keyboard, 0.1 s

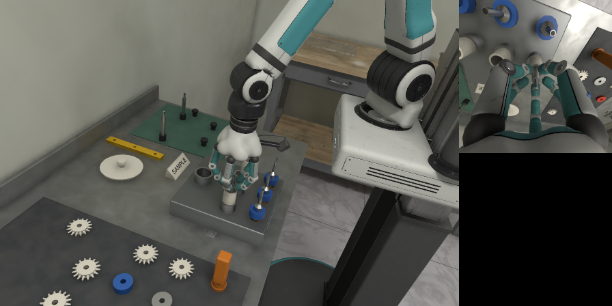R 81 499 647, 0 100 1, -84 1 -54, 26, tips 0 -21 146, 20 -7 147, 12 17 146, -12 17 146, -20 -6 146. Base. Camera 638, 8 54 84, 99 -15 0

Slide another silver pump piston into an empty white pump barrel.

> a2 r15 w4 x1
